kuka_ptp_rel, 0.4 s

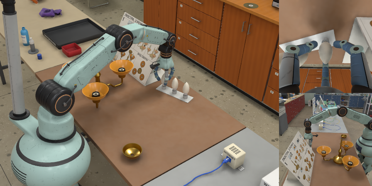R joints 1 55 54 1 64 -52, 652 -15 63, -1 1 -100, 64 77 0, 46, tips 0 -31 146, 27 16 146, -27 16 146. Torso joints 287. Base. Camera -629 -1047 1150, 59 56 -58, 69 -72 0

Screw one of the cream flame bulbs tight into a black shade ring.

PTP_REL {A1 0.00, A2 0.04, A3 -0.08, A4 0.00, A5 0.04, A6 0.00}
GRIP(16.4)
SET_thumb({thumb_x 0.0, thumb_y 14.0, thumb_z -0.1})
SET_index({index_x -12.5, index_y -7.2, index_z 0.4})
SET_middle({middle_x 11.9, middle_y -7.2, middle_z 0.1})
